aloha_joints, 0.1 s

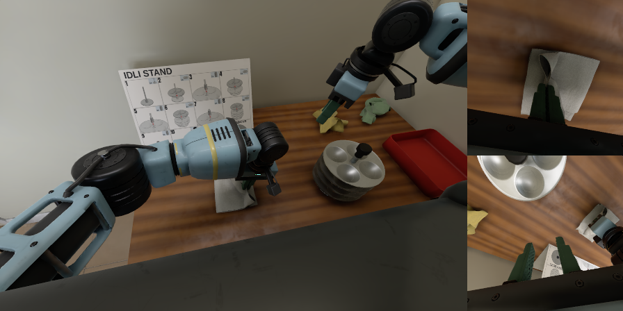R joints 128 66 -100 112 99 -82 1, 467 -315 251, 13 13 -98, -70 71 0, 36. L joints 91 -12 -93 70 70 -96 81, 411 -106 42, 1 19 -98, 5 98 19, 2. Torso joints 456. Base. Camera 156 -15 563, 58 -12 -80, -20 -98 0
[1.585, -0.209, -1.628, 1.229, 1.213, -1.667, 1.417, 0.02, 2.232, 1.144, -1.752, 1.954, 1.721, -1.426, 0.022, 0.33, 0.456, 0.000, 0.000, 0.000]

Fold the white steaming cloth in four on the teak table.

[1.575, -0.242, -1.654, 1.178, 1.207, -1.647, 1.408, 0.04, 2.235, 1.145, -1.750, 1.951, 1.726, -1.432, 0.029, 0.33, 0.456, 0.000, 0.000, 0.000]
